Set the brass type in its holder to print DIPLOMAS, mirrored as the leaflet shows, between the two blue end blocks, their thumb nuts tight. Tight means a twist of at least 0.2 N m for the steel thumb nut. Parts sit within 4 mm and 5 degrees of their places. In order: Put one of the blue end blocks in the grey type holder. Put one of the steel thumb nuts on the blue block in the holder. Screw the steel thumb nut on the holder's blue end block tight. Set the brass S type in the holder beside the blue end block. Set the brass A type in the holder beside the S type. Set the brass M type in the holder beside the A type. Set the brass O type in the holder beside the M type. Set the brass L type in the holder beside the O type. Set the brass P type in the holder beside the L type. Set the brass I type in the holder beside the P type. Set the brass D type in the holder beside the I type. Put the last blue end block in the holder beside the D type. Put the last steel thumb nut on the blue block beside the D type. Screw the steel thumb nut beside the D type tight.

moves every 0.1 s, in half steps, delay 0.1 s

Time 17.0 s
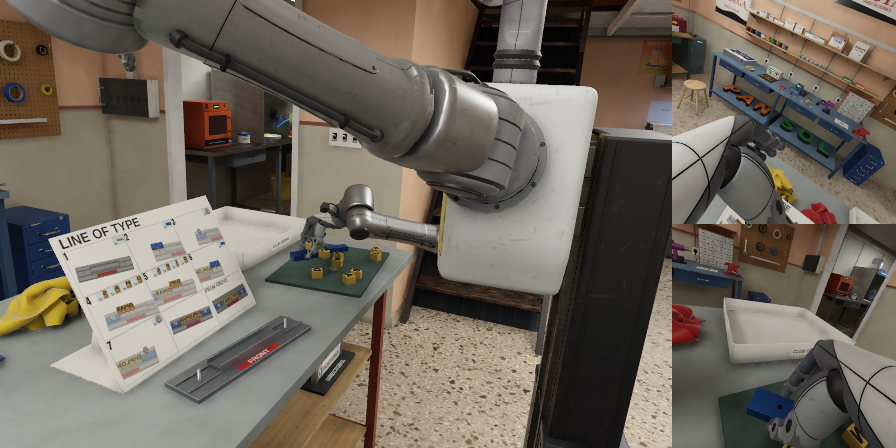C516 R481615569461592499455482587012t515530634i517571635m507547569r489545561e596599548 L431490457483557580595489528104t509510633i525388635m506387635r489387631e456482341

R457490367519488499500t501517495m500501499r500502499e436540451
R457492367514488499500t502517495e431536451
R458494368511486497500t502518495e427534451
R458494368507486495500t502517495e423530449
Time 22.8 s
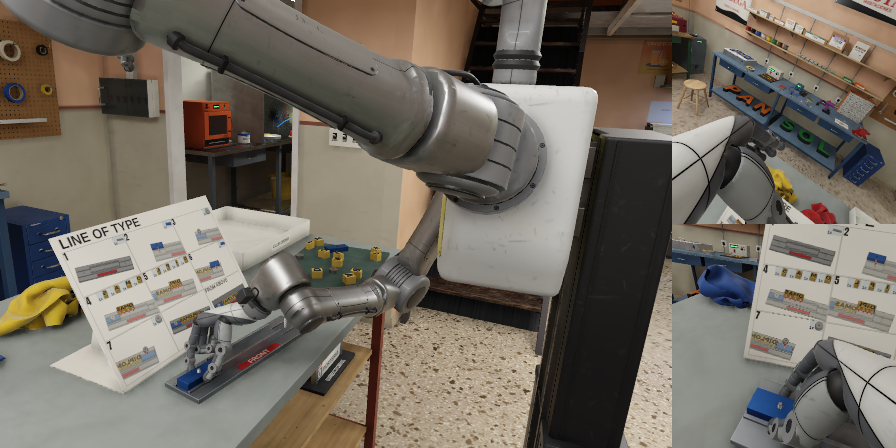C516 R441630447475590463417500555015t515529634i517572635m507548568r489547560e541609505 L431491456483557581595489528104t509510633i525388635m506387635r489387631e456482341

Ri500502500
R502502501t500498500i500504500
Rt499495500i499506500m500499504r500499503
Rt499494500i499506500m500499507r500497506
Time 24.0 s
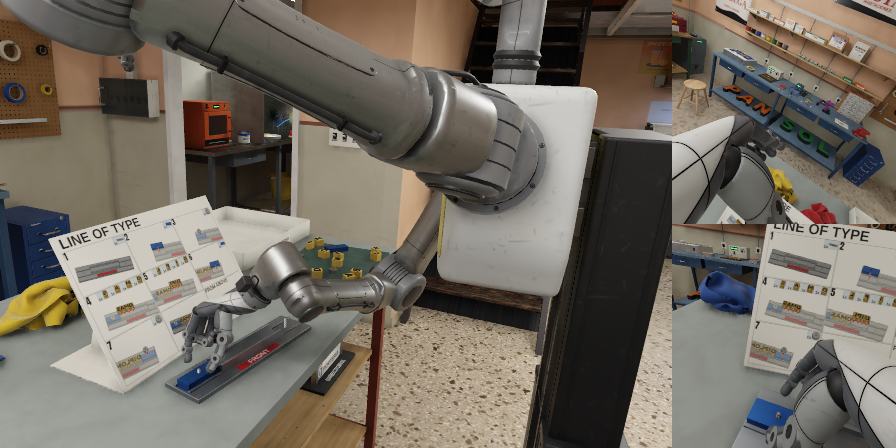C516 R441622447475590463417500555023t514523634i516578635m507547580r489543571e538607506 L431490456483557581595489528104t509510633i525388635m506387635r489387631e456482341

R502484501t500501500e483492509
hold
hold
Rt500499500i500501500m500500501
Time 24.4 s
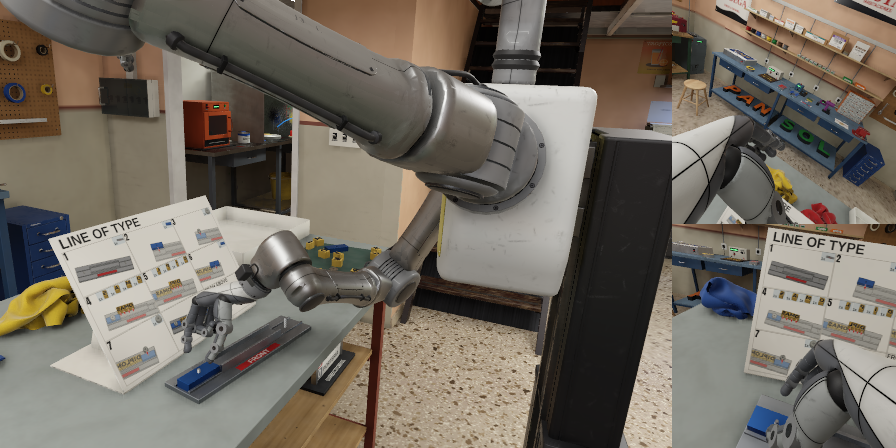C516 R441620447475590463417500555022t514524634i516578635m507547580r489543571e536606507 L431491456483557581595489528104t509510633i525388635m506387635r489387631e456482341

Rt499492502i501510502m499501510
Rt497480502i504522502m498515537
Rt496473500i506524501m497545551
Rt496476497i505519498m499560540
Ri506513497m502543516
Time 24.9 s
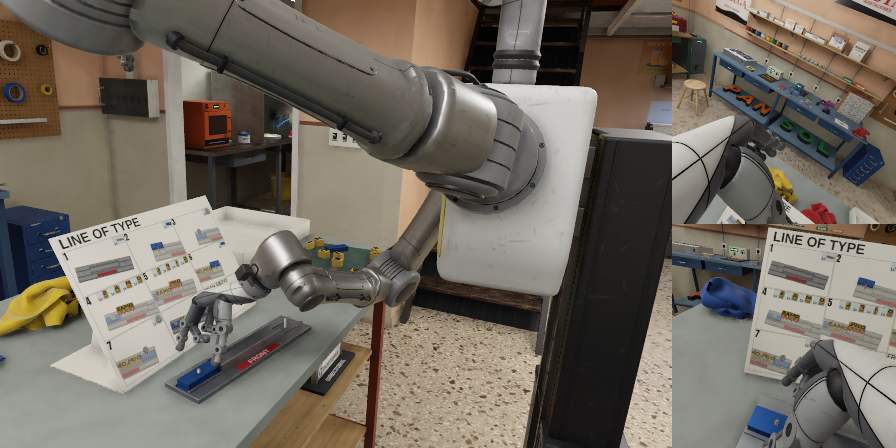C516 R441620447475590463417500555073t510500635i521603637m504575628r489543571e536606507 L431491456483557581595489528104t509510633i525388635m506387635r489387631e456482341

Rm503524502
Rm502511500
Rt500499500
hold
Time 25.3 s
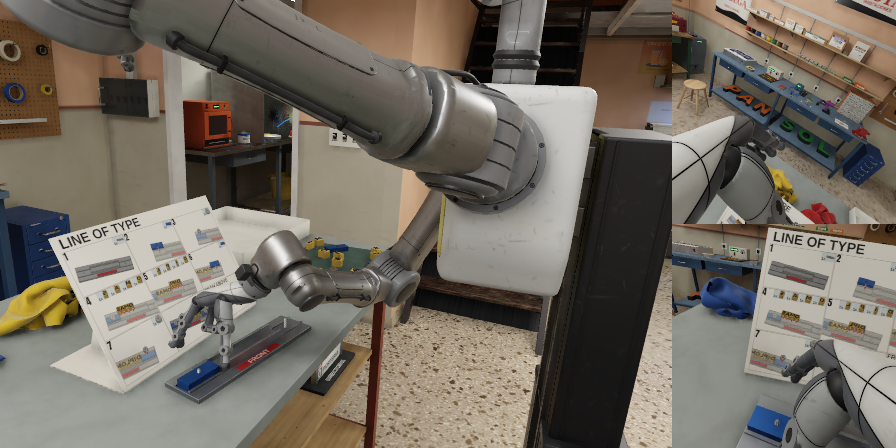C516 R441620447475590463417500555103t509490633i525608636m507611635r489543571e536606507 L431491456483557581595489528104t509510633i525388635m506387635r489387631e456482341

R507496508502498501500t501506501i500501499m500495500
R513494521506494506500t502510501i500497499m500491500
R524492542515488511500t502512500i500494499m500489500
R536490567526480515500t502510500i500494499m500489500e529490586
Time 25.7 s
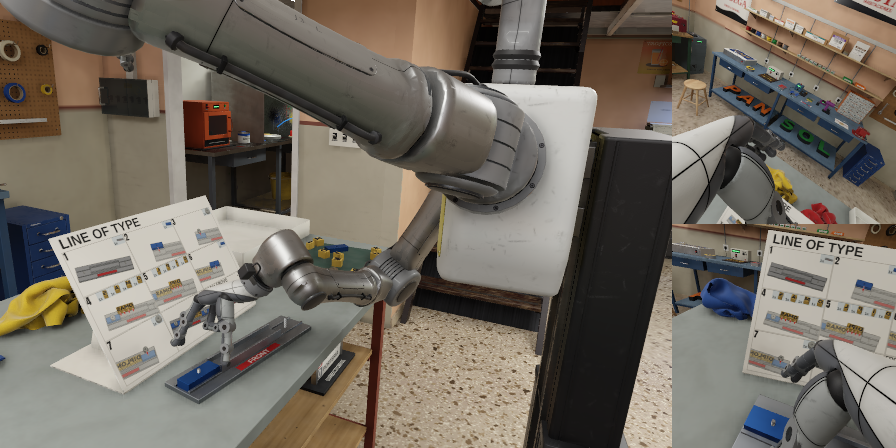C516 R442619449474590465415496553091t510498634i525605637m507606635r489543571e539606512 L431491456483557581595489528104t509510633i525388635m506387635r489387631e456482341

R547488591535470520500t502509500i500493499m500489500e540478620
R555486610541464521500t502510500i500492500m500489500e553464644
R561488618543460518500t502511500i500490500m500489500e563448651
R562488621543458513500t502511500i500490500m500489500e569428653
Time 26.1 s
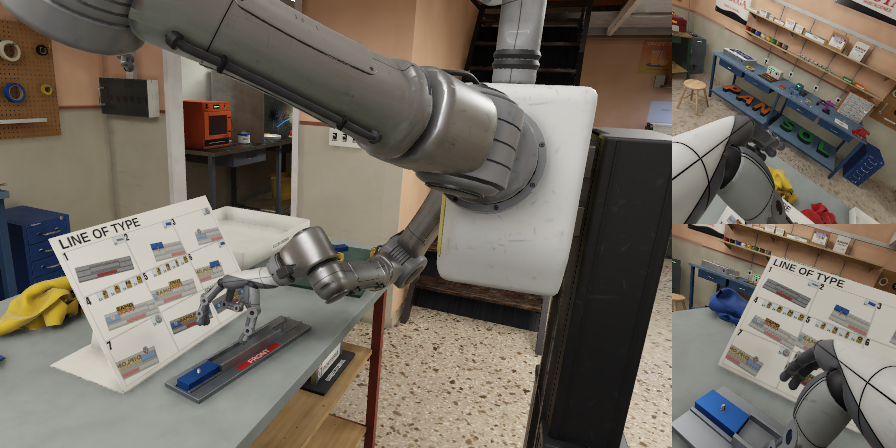C516 R452617470466593483408472529067t512511634i525595635m507592635r489543571e549599540 L431491457483557581595489528104t509510633i525388635m506387635r489387631e456482341

R561490623541456510500t502510500i500489500m500489500e574410649
R561492623538456506500t501509500i500489500m500489500e578390642
R561494623537456500500t501508500i500489500m500495500e578372630
R560494624533456496500t500502500i500495500m500495500e576358613
